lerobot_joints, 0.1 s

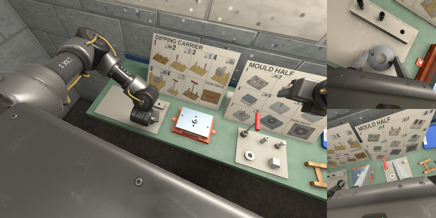R joints 121 29 -116 136 -71 -22 11, 510 -200 364, 57 3 -82, 6 -100 0, 60. L joints 72 28 -124 112 -62 -57 15, 436 257 26, 43 16 -89, 34 -94 0, 71. Torso joints 910. Base. Head 25 58. Camera 113 29 730, 48 22 -85, 42 -91 0
{"right_j1.pos": 121.3, "right_j2.pos": 28.8, "right_j3.pos": -115.6, "right_j4.pos": 135.8, "right_j5.pos": -70.5, "right_j6.pos": -22.1, "right_j7.pos": 11.1, "right_grip.pos": 54, "left_j1.pos": 71.6, "left_j2.pos": 27.9, "left_j3.pos": -124.3, "left_j4.pos": 112.4, "left_j5.pos": -62.5, "left_j6.pos": -57.3, "left_j7.pos": 15.2, "left_grip.pos": 64, "t1.pos": 909.6, "forward.pos": 0.0, "left.pos": 0.0, "turn_left.pos": 0.0, "pan.pos": 24.8, "tilt.pos": 58.3}

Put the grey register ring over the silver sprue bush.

{"right_j1.pos": 121.2, "right_j2.pos": 28.8, "right_j3.pos": -115.6, "right_j4.pos": 135.8, "right_j5.pos": -70.5, "right_j6.pos": -22.0, "right_j7.pos": 11.1, "right_grip.pos": 54, "left_j1.pos": 71.6, "left_j2.pos": 27.9, "left_j3.pos": -124.3, "left_j4.pos": 112.3, "left_j5.pos": -62.3, "left_j6.pos": -57.3, "left_j7.pos": 15.0, "left_grip.pos": 53, "t1.pos": 909.6, "forward.pos": 0.1, "left.pos": 0.0, "turn_left.pos": 0.0, "pan.pos": 24.6, "tilt.pos": 58.3}
